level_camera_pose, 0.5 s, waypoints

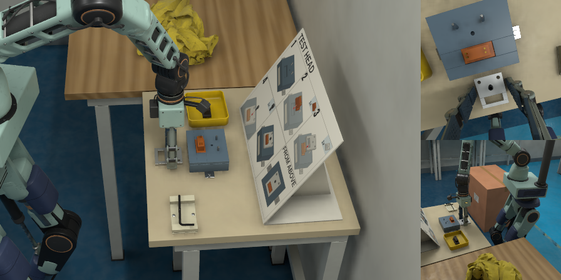R -67 1261 1284, -1 100 -1, 10 -1 -99, 68. Base. Camera 2082, 2 69 73, 100 -3 0
R483815571499600499510499401068 B500500500

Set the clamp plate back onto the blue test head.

R483815571500600499510499401029
